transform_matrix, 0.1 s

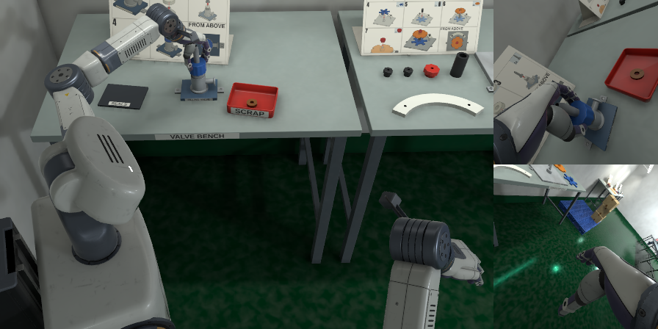R 608 -212 237, 0 0 -100, 100 0 0, 96, tips 15 -12 123, 21 106 124, 4 106 125, -13 107 122, -28 104 102. L 438 742 118, -1 0 -100, -87 -50 1, 47, tips 15 -18 124, 24 -80 125, 7 -81 125, -10 -43 56, -22 -42 51. Base. Camera 117 -511 1046, 25 63 -74, 93 -36 0
right matrix: 0.000 1.000 0.000 0.608 1.000 0.000 0.000 -0.212 0.000 0.000 -1.000 0.237; gripper: 0.096; thumb: 0.015 -0.012 0.123; index: 0.021 0.106 0.124; middle: 0.004 0.106 0.125; ring: -0.013 0.107 0.122; little: -0.028 0.104 0.102
left matrix: 0.501 -0.865 -0.006 0.438 -0.865 -0.501 -0.001 0.742 -0.002 0.006 -1.000 0.118; gripper: 0.047; thumb: 0.015 -0.018 0.124; index: 0.024 -0.080 0.125; middle: 0.007 -0.081 0.125; ring: -0.010 -0.043 0.056; little: -0.022 -0.042 0.051
base: 0.000 0.000 0.000

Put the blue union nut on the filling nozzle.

right matrix: 0.000 1.000 0.000 0.607 1.000 0.000 0.000 -0.213 0.000 0.000 -1.000 0.237
left matrix: 0.106 -0.994 -0.004 0.437 -0.994 -0.106 -0.007 0.743 0.006 0.004 -1.000 0.118; gripper: 0.032; thumb: 0.016 -0.037 0.120; index: 0.023 -0.068 0.124; middle: 0.007 -0.069 0.123; little: -0.021 -0.041 0.051
